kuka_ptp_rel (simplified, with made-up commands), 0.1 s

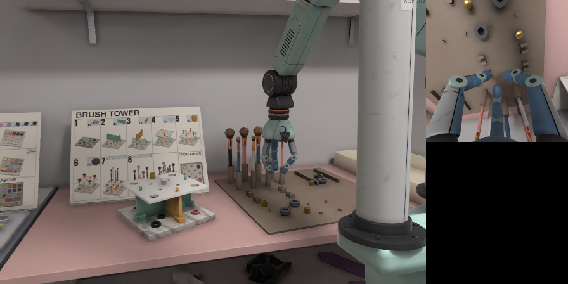R joints -10 39 101 -3 34 -37, 505 87 95, 3 -1 -100, 65 76 1, 25, tips 0 -20 147, 18 10 147, -18 10 146. Torso joints 313. Base. Camera -365 461 369, 96 -20 -20, -21 -98 -2

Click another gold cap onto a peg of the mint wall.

PTP_REL {A1 2.46, A2 0.71, A3 -0.84, A4 0.29, A5 -0.18, A6 -0.24}
